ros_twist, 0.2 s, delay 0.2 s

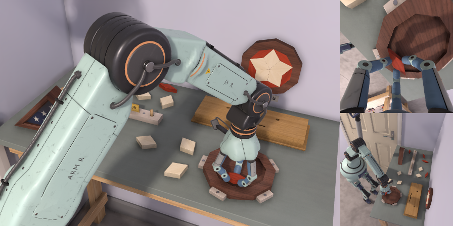R 490 -110 925, 0 0 -100, 73 -68 -1, 26, tips 0 -20 146, 20 11 146, -18 11 146. Base. Camera -136 -409 1621, 62 51 -59, 64 -77 1

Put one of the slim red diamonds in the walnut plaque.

twist: {linear: {x: 0.000, y: 0.000, z: -0.013}, angular: {x: 0.00, y: 0.00, z: 0.00}}
gripper: {position: 0.012}
thumb: {thumb_x: 0.000, thumb_y: 0.000, thumb_z: 0.000}
index: {index_x: 0.000, index_y: 0.000, index_z: 0.000}
middle: {middle_x: 0.000, middle_y: 0.000, middle_z: 0.000}
cmd_vel: {linear: {x: 0.000, y: 0.000}, angular: {z: 0.00}}
